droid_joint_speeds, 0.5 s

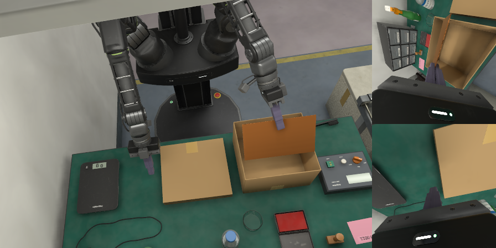R joints -31 35 -35 118 -9 7 9, 565 -193 886, 42 0 -91, 0 100 0, 0. L joints -85 36 -98 122 21 23 70, 547 281 1083, 56 22 -80, -82 0 -57, 1. Torso joints 589. Camera 1010 29 1969, -50 -5 -86, 9 99 -12

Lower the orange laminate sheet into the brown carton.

[0.00, 0.00, 0.00, 0.00, 0.00, 0.00, 0.00, 1.00, 0.14, 0.00, 0.15, 0.01, 0.02, -0.09, 0.00, 1.00, 0.000]
